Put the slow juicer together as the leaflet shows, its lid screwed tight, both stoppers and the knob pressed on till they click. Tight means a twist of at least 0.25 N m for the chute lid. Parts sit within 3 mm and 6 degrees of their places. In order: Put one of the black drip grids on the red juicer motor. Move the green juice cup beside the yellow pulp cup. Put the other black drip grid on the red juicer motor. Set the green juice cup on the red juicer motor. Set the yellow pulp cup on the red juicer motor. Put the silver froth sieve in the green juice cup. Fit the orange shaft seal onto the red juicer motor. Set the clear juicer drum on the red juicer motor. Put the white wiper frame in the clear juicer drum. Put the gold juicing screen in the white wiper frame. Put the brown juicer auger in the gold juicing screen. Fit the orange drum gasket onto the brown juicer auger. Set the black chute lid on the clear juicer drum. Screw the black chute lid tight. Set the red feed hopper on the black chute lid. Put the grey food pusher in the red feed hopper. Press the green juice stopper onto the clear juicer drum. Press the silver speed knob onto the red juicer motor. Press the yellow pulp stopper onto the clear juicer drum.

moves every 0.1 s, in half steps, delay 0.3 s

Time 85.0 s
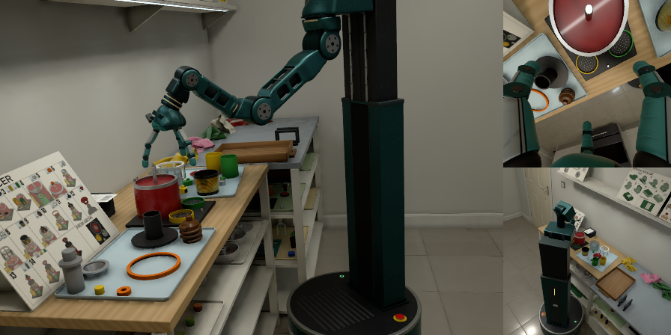C515 R434581603500600500595500532148t500416652i573542653m427542652e498556640

R500460500e500458500
R500458500e500458500
R500462500e500460500
R500472500e502464502
R500486502
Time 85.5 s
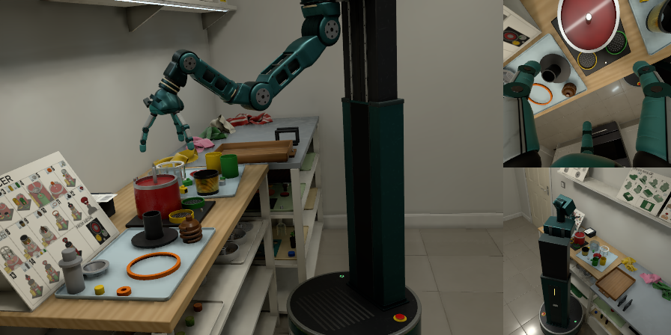C515 R434569603500600500595500532148t500416652i573542653m427542652e498544640

hold
R500500500
hold
hold
R508506524500508500500t500502500i499499500m502499500
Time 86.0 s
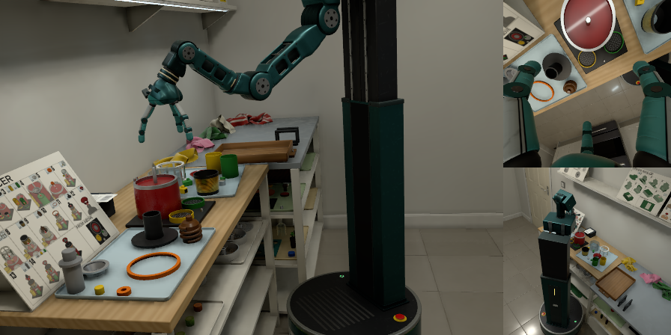C515 R434563603500600500595500532148t500416652i573542653m427542652e499538641

R515512552500518500500t500508500i494496500m507496500
R522524581500528500500t500513500i490494500m511494500
R526532600500534500500t500511500i490494500m510494500
R529538615502538498500t500508500i491495500m510494500
R532540622502540498500t500505500i490494500m510494500
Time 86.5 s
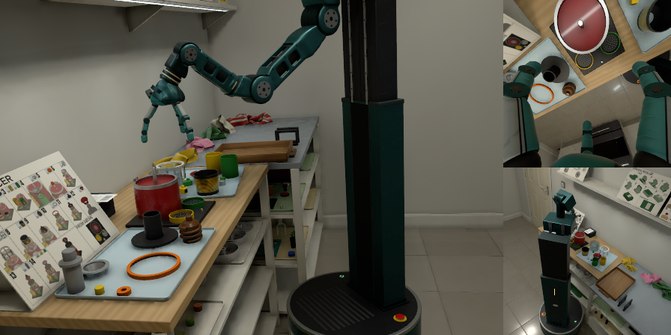C515 R435565608500600500597500525146t500419652i571541653m430540653e500541643

R534542624500542498500t500505500i490494500m510494500
R532542624500544498500t500505500i490494500m510494500
R532540624502544498500t500507500i490494500m510494500
R532540624502546498500t500508500i491495500m504498500
R534540624502552498500t500509500i496498500m504498500
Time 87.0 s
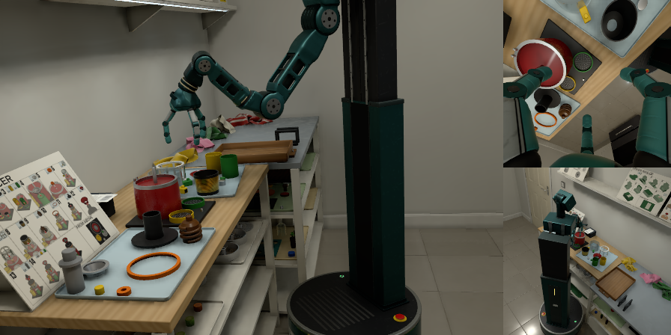C515 R444575639500600499599500490112t500433653i555531653m447531653e509558659

R534540624502558498500t500509500i496498500m503498500
R534540622502560500500t500509500
R536542623502562500500t500499500i495497500m504498500
R537544621502560498500t500505499i489493498m512493498
R535546618500558498500t500501500i499499500m501499500
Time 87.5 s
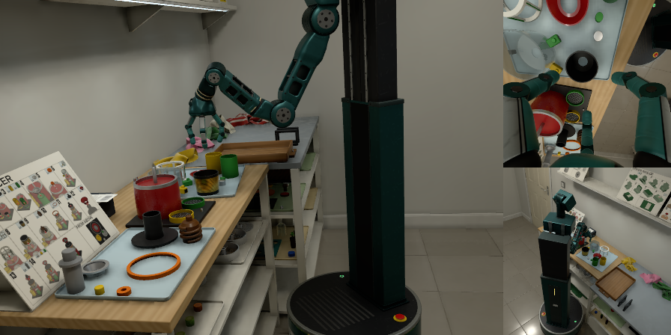C515 R453586673500600499584500446089t500445653i544526653m455526653e520567673

R534546612500554498500t500509499i494497499m507496499
R530542599502550500500t500501501i506503501m494503501
R523534575504538501500
R515526550502524500500t500498500
R508516524
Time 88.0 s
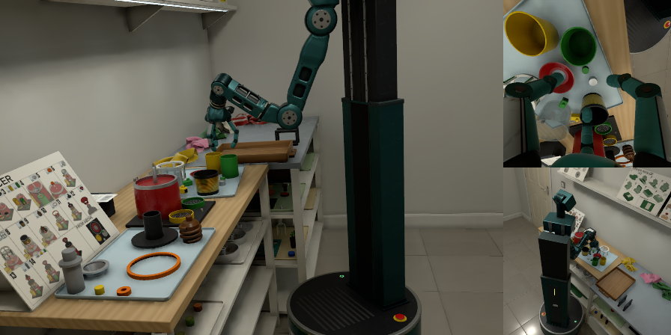C515 R463598705500600499542499409074t500451652i538522652m462522652e528571684

R503506507502502498500
hold
R498498498500500500500
hold
R500502500
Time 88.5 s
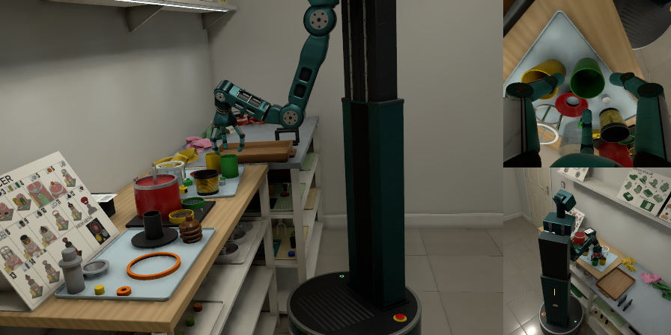C515 R467604717500600500523500403081t500452652i542524653m458524653e530572687

R500516500
R498530498
R498538498
R500540498
R500534500
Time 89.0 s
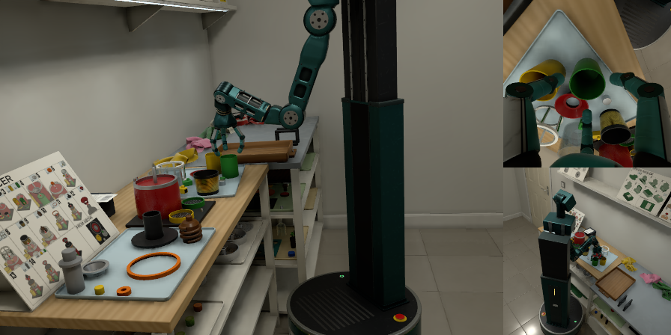C515 R467606717500600500523500403081t500451652i542524653m458524653e530572687

R500524500
R502512500
hold
R500500500
hold
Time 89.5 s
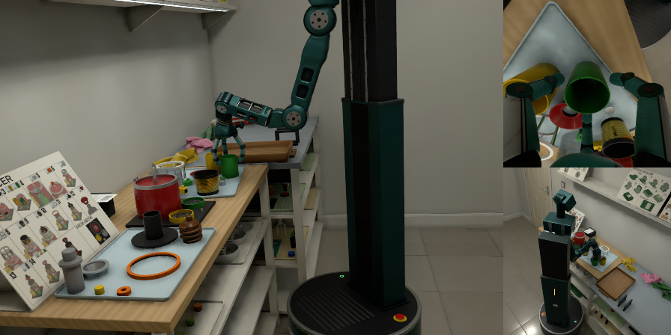C515 R466615717500600500523500403081t500451652i542524653m458524653e533573686

Rt500503501i497498500m502499500
Rt500505501i495497500m504497500
Rt500505500
Rt500505500i495497500m504497500
Rt500506500i495497500m504497500
Rt500505500i495497500m505497500
Rt500502500i495497500m505497500
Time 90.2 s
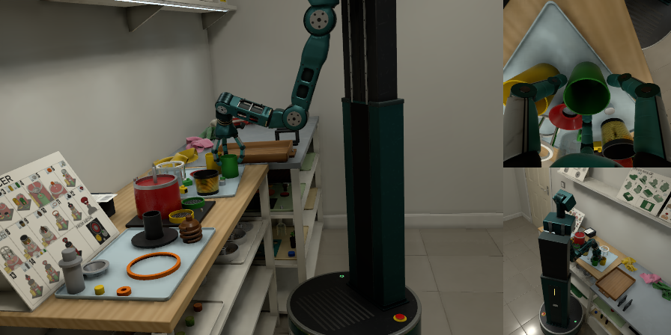C515 R467615717500600500523500403072t500456653i538522653m461522653e533573686

Rt500502499i498499499m501499499
Rt500507498i492495497m507496498
Rt500513497i486492495m513492496
Rt500515496i481489494m518490495
hold
hold
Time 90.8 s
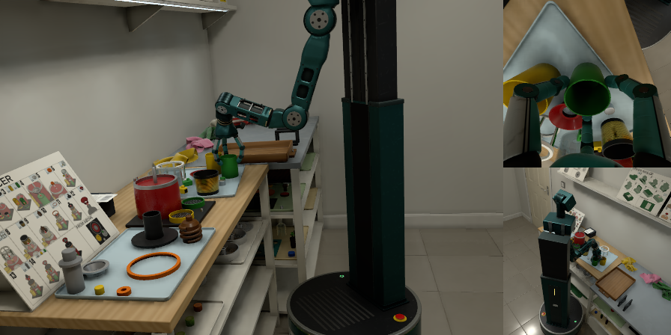C515 R467615717500600500523500403063t500461652i534520652m465520652e533573686

R500498500
R500494500
R500476500
R499458496
R492444476500494500500
R486438453500486500500
R477438425500478500500
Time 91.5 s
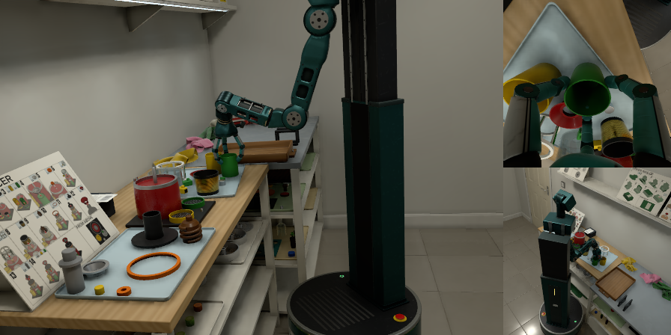C515 R466612717500600500523500403062t500462652i534519652m466520652e533573686

R471444403500472500500
R469450393500468498500
R467456390498466498500
R464462390498466500500
R462472387498468500500
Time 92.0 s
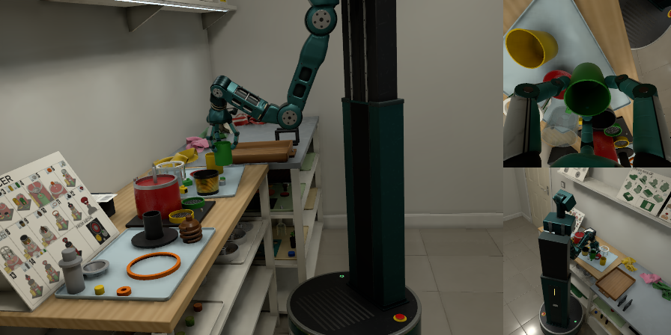C515 R462597701499600500538501407062t500462652i534519652m466520652e527571682

R462488385498474500500
R462504385498480500500
R462516385498488500500
R464524388498494500500
R465534392498496502500
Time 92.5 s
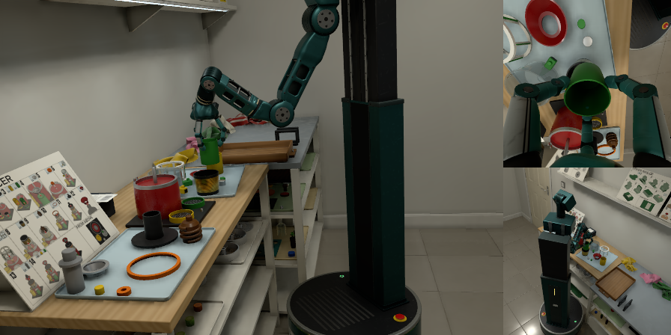C515 R452588671501600500563500422062t500462652i534519652m466520652e517565670

R466544396
R475550416
R482550442
R489546472
R496538491
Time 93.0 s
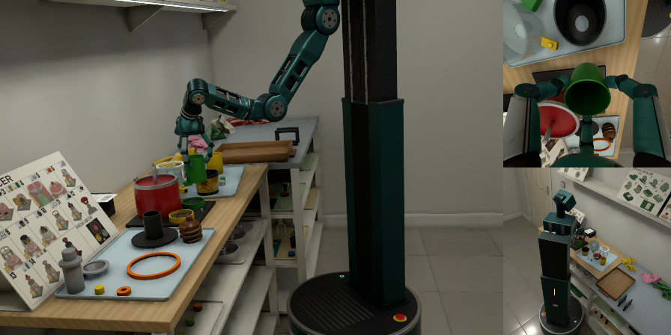C515 R442596641501600500568499427062t500462652i534519652m466520652e510557656

R498522500
hold
hold
hold
R500502500
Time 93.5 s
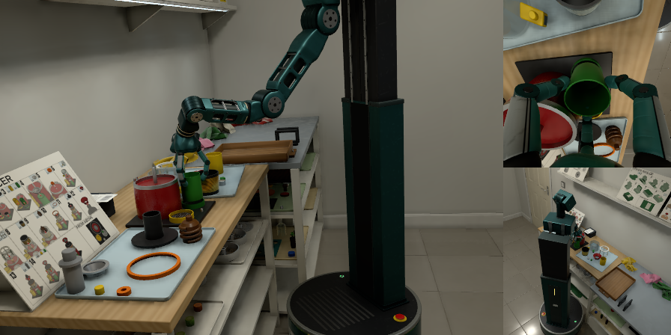C515 R439607632501600500568499427062t500462652i534519652m466520652e508554652

R500504502
R500506502
R500506502
R500506500
R500506500
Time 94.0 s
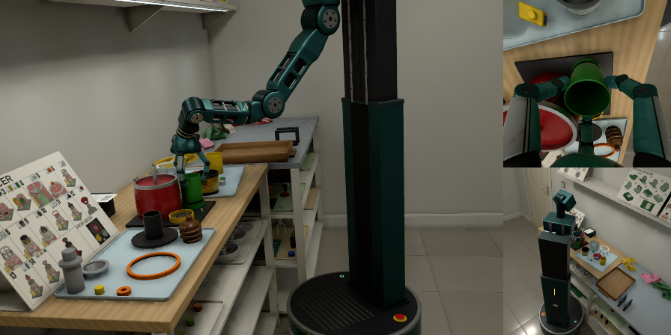C515 R439608632501600499568499427062t500462652i534519652m466520652e508554652

R500504500
R500504500
R500506500
R500508500
R500508500
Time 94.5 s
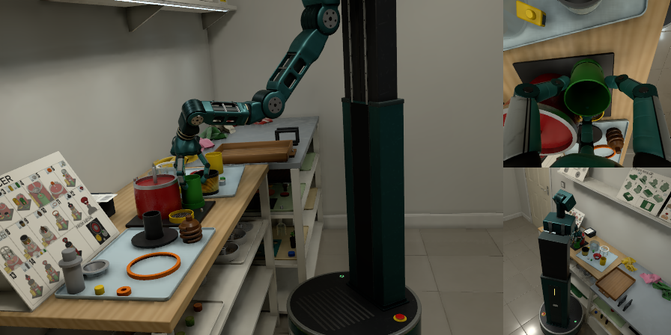C515 R439609632501600499568499427062t500462652i534519652m466520652e508555652

Ri483489495m517491495
Ri483489495m517491495
Ri483489495m517491495
Ri483489494
Rt500507499i491494498m509495498
Rt500499500i500500501m501500500
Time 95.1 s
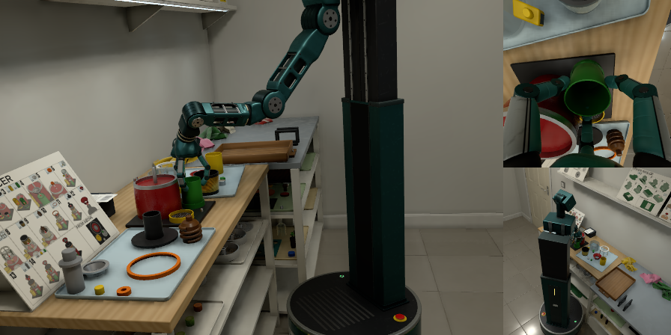C515 R439611632500600499568499427062t500462652i534520652m466520652e509555652

Ri501500500m499500500
Rt500499500i501501500m499501500
Rt500498500i501501500m498501500
Rt500497500i502501500m498501500
Rt500492500i507504500m493504500
Rm495503500
hold
Ri502501500
hold
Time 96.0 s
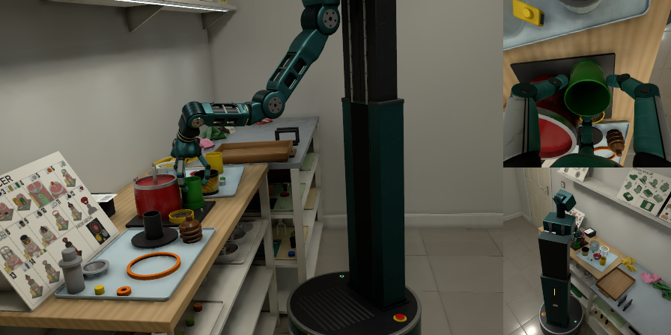C515 R439611632501600499568499427071t500456652i538522653m462522652e509555652

R500498500
R500486500
R500466500
R500456502
R501460508500498500500
R503470525
